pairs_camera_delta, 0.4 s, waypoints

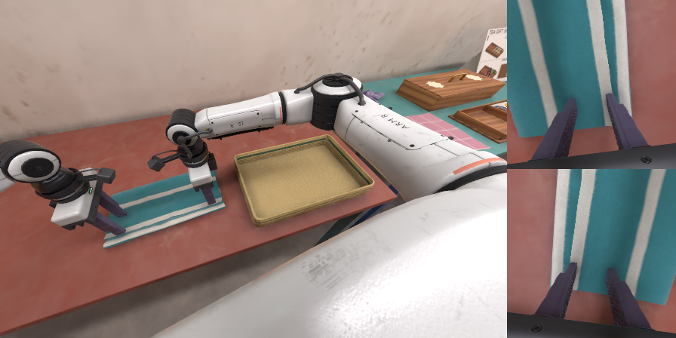R -143 80 549, 0 64 77, -36 -72 60, 44. L -385 152 487, 0 64 77, 37 71 -60, 44. Base. Head -25 50. Camera 1291, 0 -64 -77

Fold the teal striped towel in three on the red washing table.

R: position x=+0 y=+5 z=+5 | L: position x=+0 y=+3 z=+3 rotation rx=-0.1 ry=+0.0 rz=+0.0 | base forward=+0 left=+0 turn_left=+0.0
